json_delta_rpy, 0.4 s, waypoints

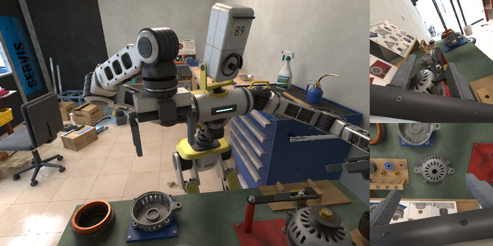R 401 -319 359, 0 0 -100, 0 100 0, 110. L 487 167 213, -22 -98 -2, -73 18 -66, 50. Base. Camera 786 -406 594, -86 30 -42, 34 94 -3

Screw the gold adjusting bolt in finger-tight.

{"right": {"position": {"x": 0.0, "y": -0.1, "z": -0.1}}, "left": {"position": {"x": 0.2, "y": 1.7, "z": 19.0}, "rotation": {"roll": -0.1, "pitch": 0.1, "yaw": -0.1}}, "base": {"forward": -0.2, "left": 0.0, "turn_left": 0.0}}
